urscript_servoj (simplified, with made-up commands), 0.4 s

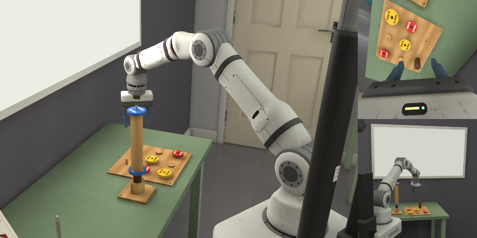R joints -5 51 65 0 64 -149, 741 56 155, 0 0 -100, 44 90 0, 71. Torso joints 479. Base. Camera -427 766 762, 73 -56 -40, -60 -80 3
servoj([-0.0823, 0.8835, 1.1397, -0.0031, 1.1184, -2.6002])
rq_move(90)
set_torso([0.479])
set_base([0.000, 0.000, 0.0000])

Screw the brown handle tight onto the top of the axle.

servoj([-0.0419, 1.0584, 0.9163, -0.0061, 1.1552, -2.6693])
